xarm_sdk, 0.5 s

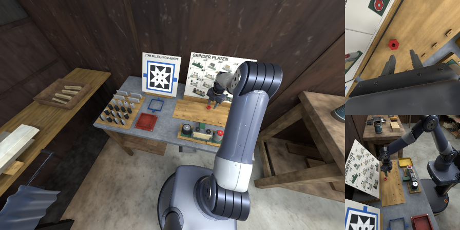R 598 16 82, 0 0 -100, -58 -81 0, 41. Base. Camera 13 170 703, 57 13 -81, 22 -97 0
arm.set_servo_cartesian([598.2, 15.9, 82.3, 179.9, 0.1, -35.6])
arm.set_gripper_position(319)
base.move(0.0, 0.0, 0.0)

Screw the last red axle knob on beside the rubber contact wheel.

arm.set_servo_cartesian([629.5, 24.1, 74.3, 180.0, 0.0, -17.2])
base.move(0.1, 0.0, 0.0)
